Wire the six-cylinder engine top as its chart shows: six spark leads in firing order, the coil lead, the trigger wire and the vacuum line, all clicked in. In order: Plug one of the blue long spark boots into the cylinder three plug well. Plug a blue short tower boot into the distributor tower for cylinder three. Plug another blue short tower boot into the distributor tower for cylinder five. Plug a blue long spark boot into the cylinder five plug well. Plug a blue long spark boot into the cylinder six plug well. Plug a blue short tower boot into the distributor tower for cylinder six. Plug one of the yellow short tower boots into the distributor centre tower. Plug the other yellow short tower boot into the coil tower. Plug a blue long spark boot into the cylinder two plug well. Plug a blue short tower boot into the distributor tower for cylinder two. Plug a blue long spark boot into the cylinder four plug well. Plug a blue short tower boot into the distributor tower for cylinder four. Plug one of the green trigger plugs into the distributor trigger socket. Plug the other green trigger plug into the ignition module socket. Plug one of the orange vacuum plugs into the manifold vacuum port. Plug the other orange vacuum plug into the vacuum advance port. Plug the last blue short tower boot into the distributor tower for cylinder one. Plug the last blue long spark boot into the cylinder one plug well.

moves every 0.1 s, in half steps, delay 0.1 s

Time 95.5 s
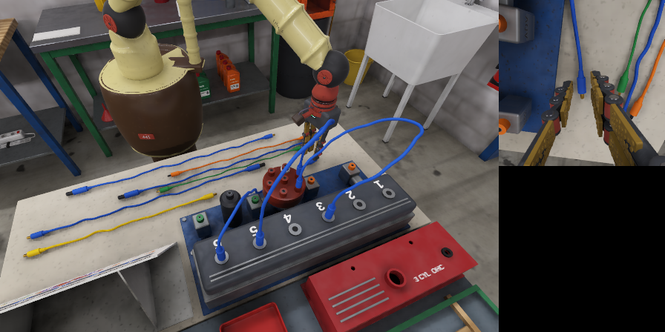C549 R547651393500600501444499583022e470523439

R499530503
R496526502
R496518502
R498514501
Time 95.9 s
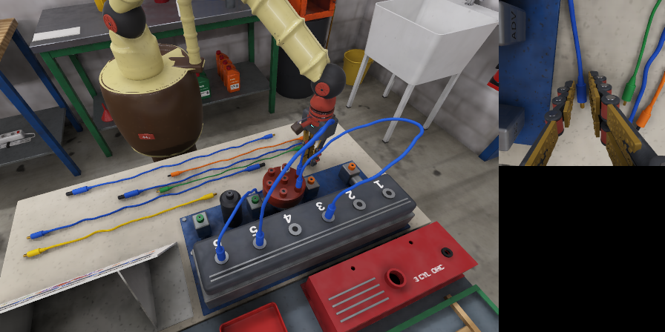C549 R547658394500600501444499583020e472527438

hold
hold
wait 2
R497496504500498500480
hold
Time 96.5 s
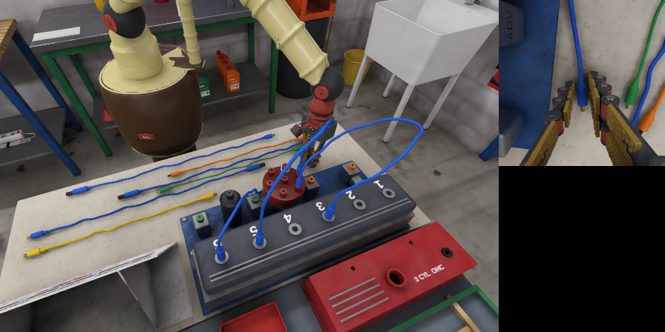C549 R547660393500600501444500583020e473529437

hold
hold
hold
R498496501
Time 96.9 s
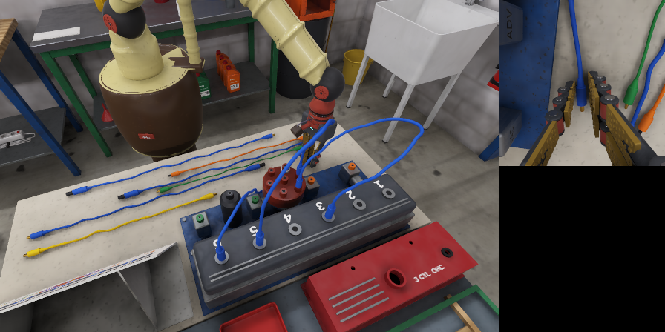C549 R547660394500600501444499583016e473529438

hold
hold
R496482502
R496456502498500501500
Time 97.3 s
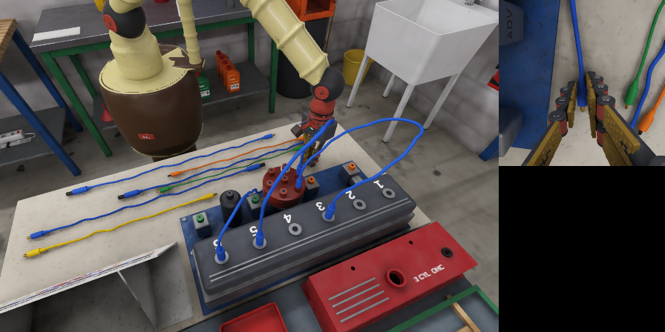C549 R547660394500600501444499583013e473529437

R496426497494494506500
R492402493491488512500
R485390492487482518500
R477386495481474524500
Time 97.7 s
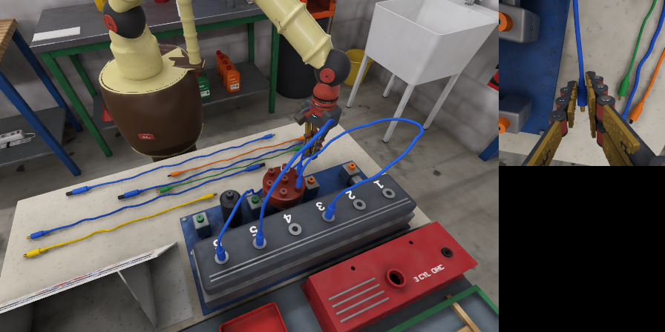C549 R546647393496600497440500580012e471522440

R464400501474470528500
R454418511471468530500
R445436521466466530500
R444448526465464528500
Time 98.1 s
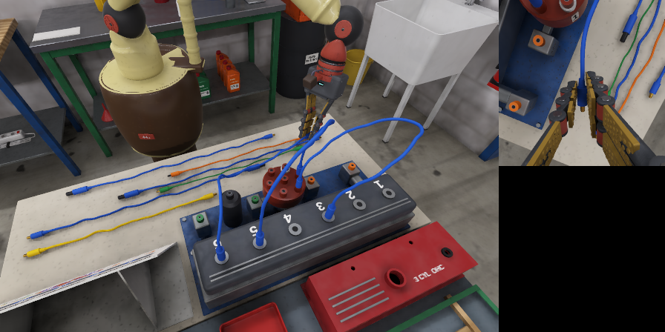C549 R540627392482596479425500566012e467512449

R443458524463466524500
R444464519462466523500
R447470506462466518500
R452474492461466516500
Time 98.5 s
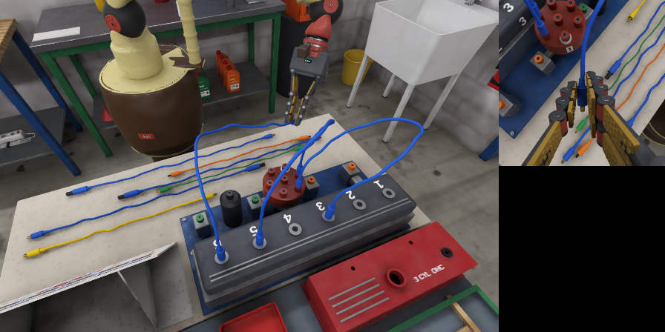C549 R529618397475583449410501545012e461504461

R458478477460466515500
R464480463458466511500
R469484446456466508500
R474488430457464505500
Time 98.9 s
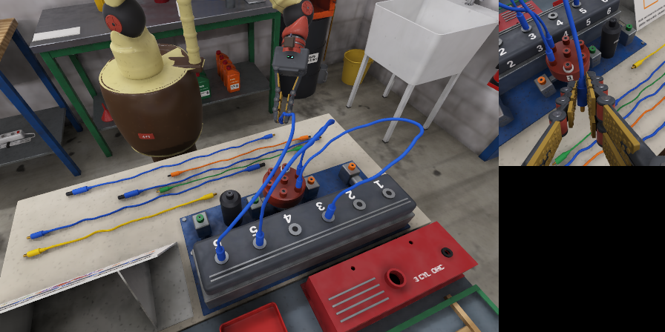C549 R520613392484563424402500521012e454501467

R480490417456464503500
R484492404457464501500
R489496399457466496500
R489500399458466493500
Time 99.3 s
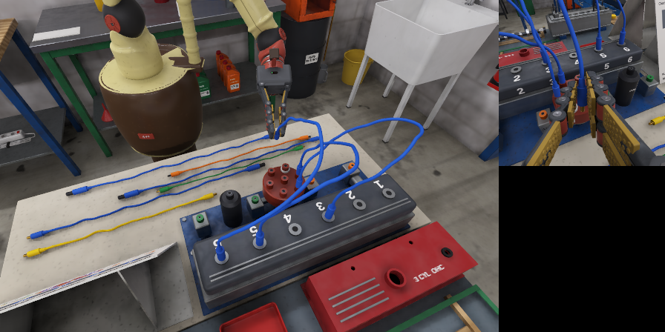C549 R516612374504536407400500495012e450505463

R491512407462466493500
R495526414466468491500
R500536432473476492500
R505544454481484494500
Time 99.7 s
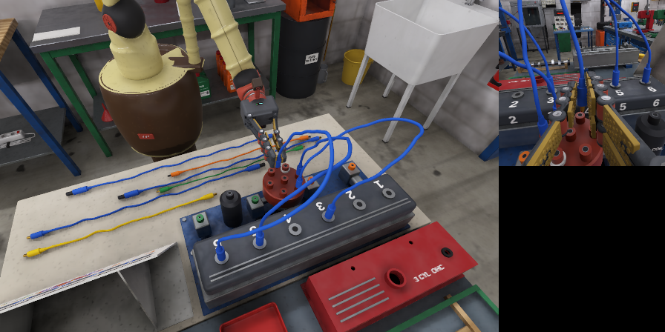C549 R515615354528510404404500472012e449518450

R505534479488490495500
R500516496
hold
hold
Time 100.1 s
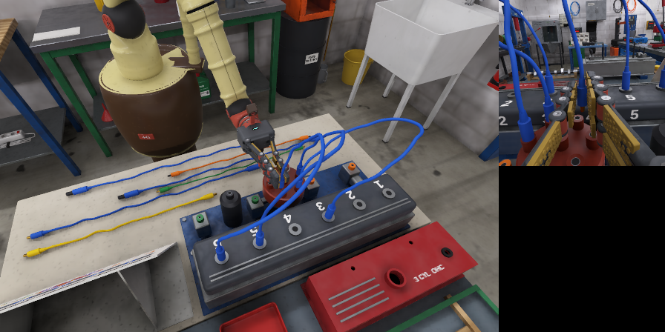C549 R516622347536500407407500464012e451529442

hold
hold
R500498500
R499498498
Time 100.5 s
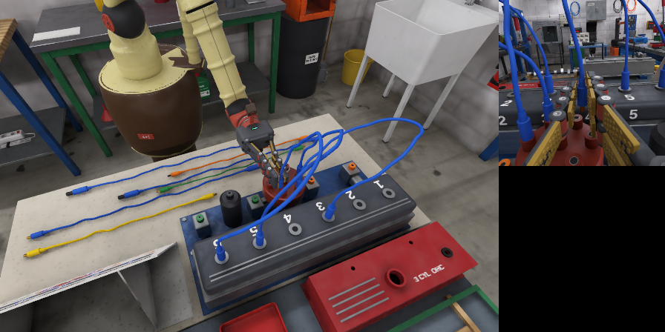C549 R516622347536500407407500464012e451529442

Re476524518
hold
Re483516514
Re489512508
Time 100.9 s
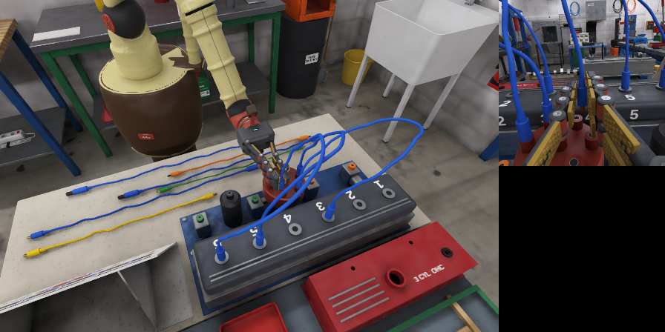C549 R516622347536500407407500464012e450530443

hold
hold
R505498504
R510500506
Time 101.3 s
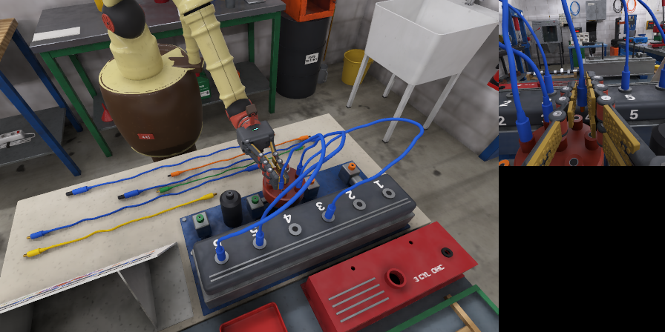C549 R516622347536500407407500464012e448531444

R512500505
R509500504
hold
hold
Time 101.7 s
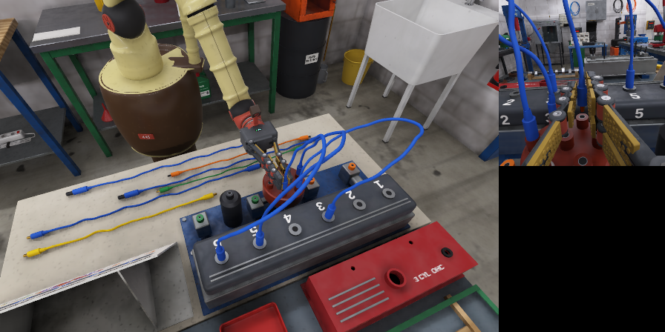C549 R518623347536500407407500464012e450532444

hold
hold
R499496503
R498494505
hold
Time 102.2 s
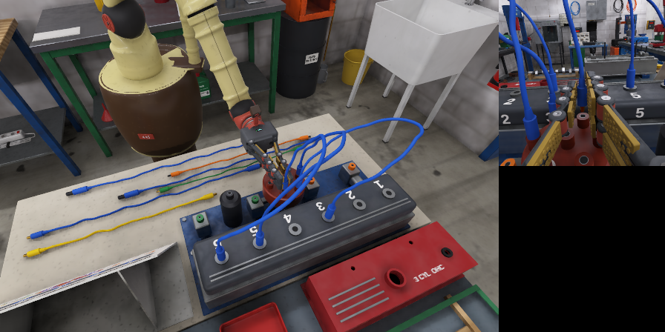C549 R518623348536500407407500464012e450533444

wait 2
R498496501
hold
R498500501
R498504501
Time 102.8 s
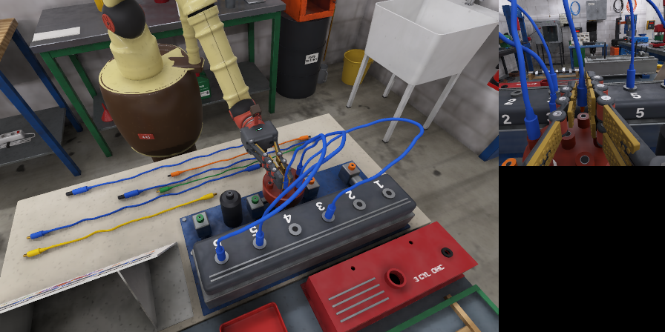C549 R519623348536500407407500464012e450532444

R497506499
R498506501
R498508501
R497506504
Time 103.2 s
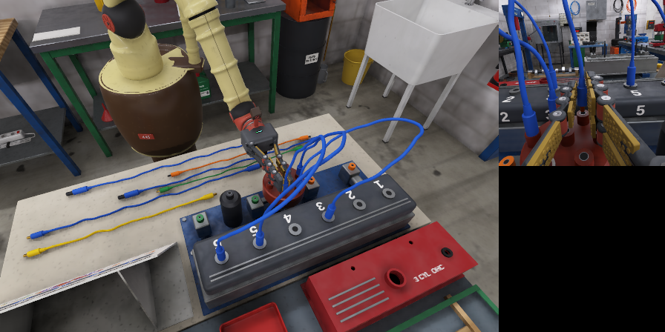C549 R519625347536500407407500464012e451534444

R496504502
R498504501
hold
hold
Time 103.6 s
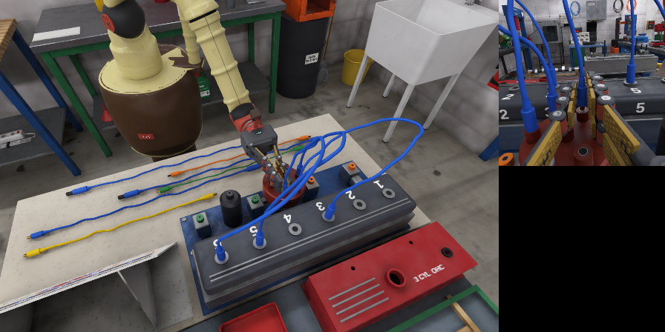C549 R518626348536500407407500464012e451535443

R500506500
R498514501
R498518501
R498520501
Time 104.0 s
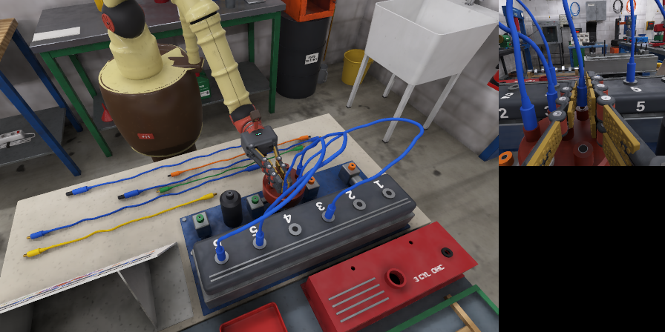C549 R518627348535499407407500465012e452536443

R498520501
R499516503
R499504503
R499494503
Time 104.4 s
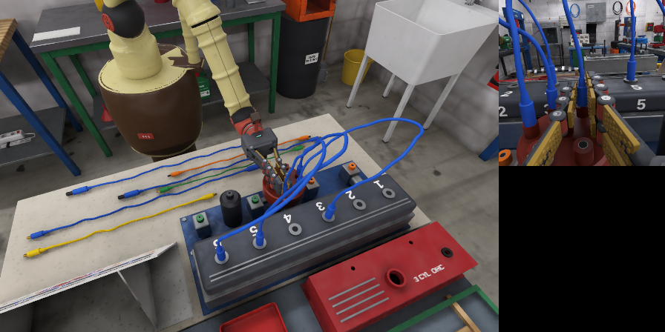C549 R518628347535499406406500465012e453538442

R499492503
hold
hold
R497492504500498500515
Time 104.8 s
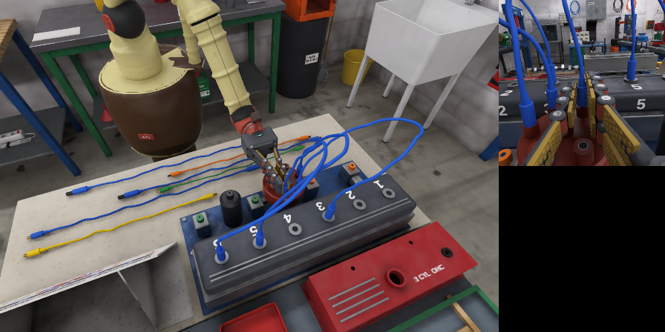C549 R519628347535500407407500465012e452536443

R497492504500498500513
hold
hold
hold
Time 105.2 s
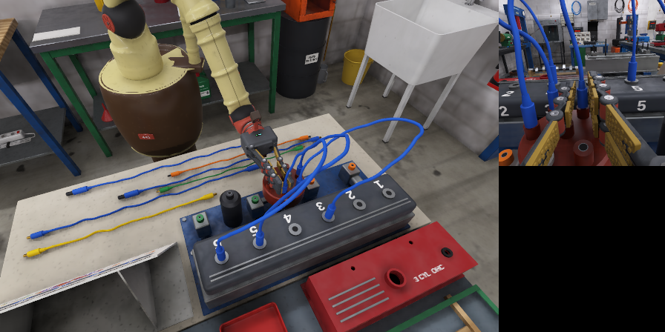C549 R519628348536500407407500464021e451536443

hold
R493496513500502500500
R486490533
R479472550508508502500
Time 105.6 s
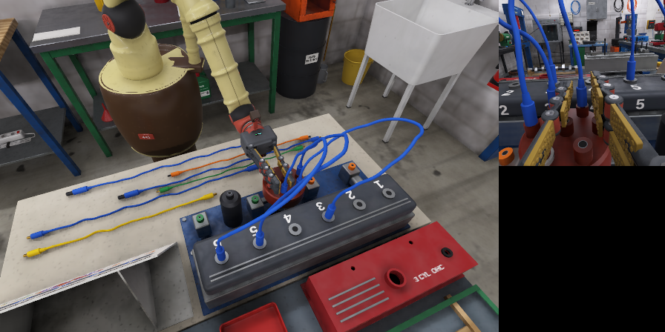C549 R518628349536500407407500464026e451535443

R475446555522518506500
R472434545533530510500
R463452532541540509500
R455478518547544507500
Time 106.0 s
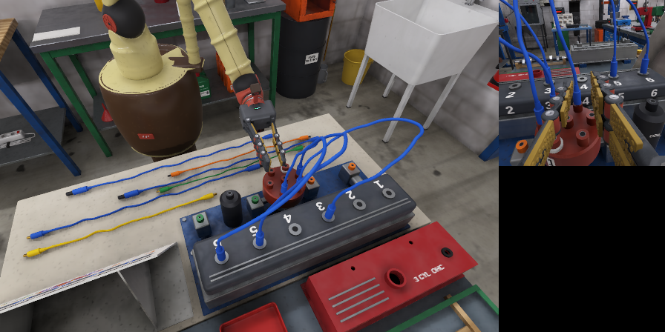C549 R513619358524514404403500475026e447521453

R450494509549546503500
R447504504550548500500
R445508503548548497500
R443508504548548492500
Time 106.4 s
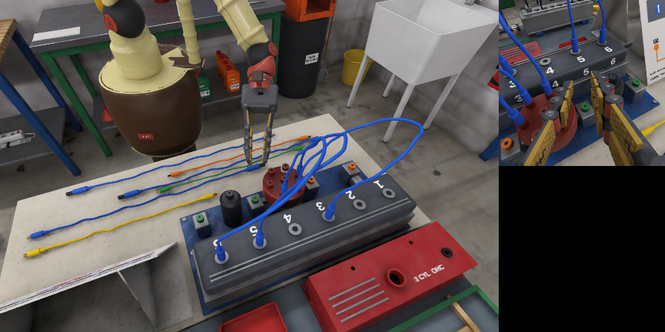C549 R503617360493546411400501508026e446507456

R442508502546548489500
R441508500546548484500
R440510498544548481500
R440510498541548475500
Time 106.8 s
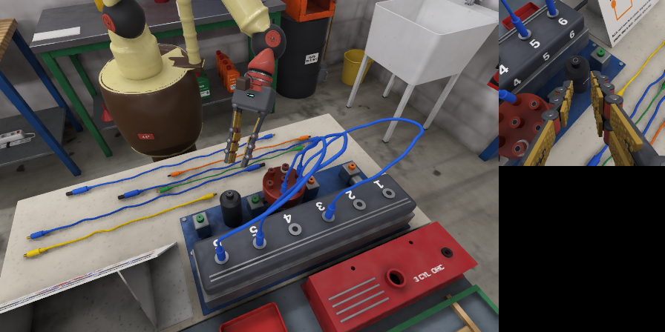C549 R490620361471576442411500545026e444501450

R438510499539548472500
R436510500537548471500
R436512499535546468500
R436518499531546465500
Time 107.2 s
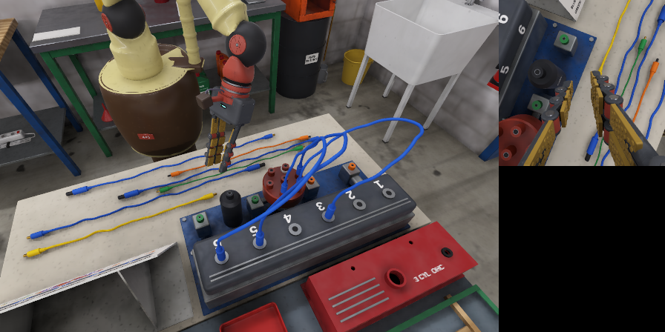C549 R478623361474593475432500573026e438497442

R436526499527548462500
R443544499522542465500
R454568500514532472500
R471576502508520482500
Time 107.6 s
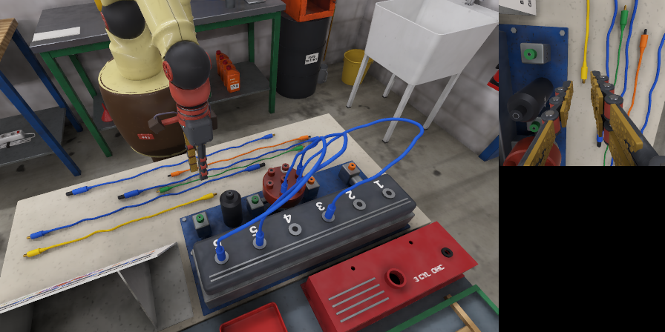C549 R465631360495600498458500591026e427496435

R488568502
R496544502
R497518504
hold
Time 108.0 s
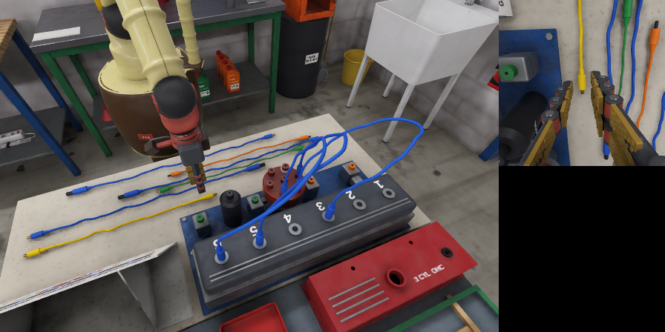C549 R463644360500600501463499593026e426502428

R496494502
hold
R498502501500500500494
R499510503
